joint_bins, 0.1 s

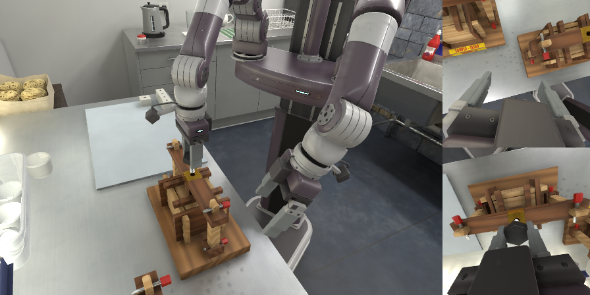R joints -17 50 9 73 0 48 -136, 544 -45 236, 1 0 -100, 46 89 1, 40. L joints 10 37 30 65 35 40 -88, 591 196 251, 25 -34 -91, -79 -61 0, 94. Torso joints 837. Base. Camera 964 335 673, -67 -46 -58, -59 81 4

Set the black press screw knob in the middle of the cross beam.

128 128 129 129 128 127 128 83 128 128 128 128 128 128 128 254 128 128 128 128
